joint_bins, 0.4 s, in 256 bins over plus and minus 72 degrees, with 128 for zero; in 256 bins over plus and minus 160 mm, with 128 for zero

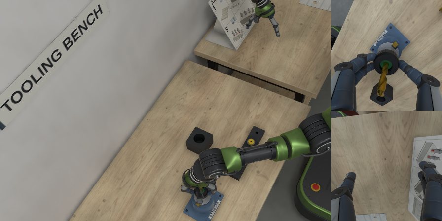R joints -3 54 21 2 -116 4, 659 -181 142, 0 0 -100, 100 0 0, 126, tips 0 -75 146, 12 74 147, -12 74 147. L joints 46 31 68 7 -64 168, 520 662 156, -7 -5 -100, 82 57 -8, 43, tips 0 31 145, 12 -29 147, -12 -30 146. Torso joints 755. Base. Camera 232 1002 1373, 40 -39 -83, -83 -53 -15

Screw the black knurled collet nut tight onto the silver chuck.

128 128 128 128 128 128 255 128 128 128 128 128 128 128 128 128 132 135 116 163 109 55 57 128 133 130 128 124 129 128 124 129 128 128 128 128
